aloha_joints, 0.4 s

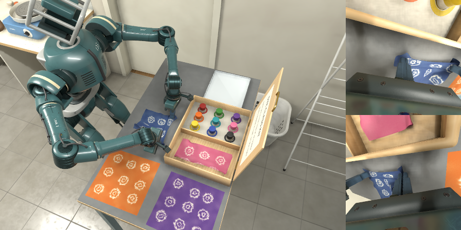R joints 88 44 -105 94 -72 56 -139, 483 -129 21, -1 43 -90, 2 -90 -43, 2. L joints 82 27 -94 90 -92 71 -116, 481 48 15, 0 -21 -98, 2 -98 21, 0. Torso joints 350. Base. Camera 845 -687 1091, -27 55 -79, 92 39 -5
[1.426, 0.464, -1.649, 1.566, -1.603, 1.234, -2.031, 0.00, 1.534, 0.762, -1.827, 1.632, -1.265, 0.973, -2.435, 0.02, 0.350, 0.000, 0.000, 0.000]

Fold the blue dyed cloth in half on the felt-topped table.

[1.414, 0.460, -1.655, 1.556, -1.606, 1.225, -2.036, 0.00, 1.534, 0.761, -1.827, 1.628, -1.264, 0.977, -2.437, 0.04, 0.350, 0.000, 0.000, 0.000]
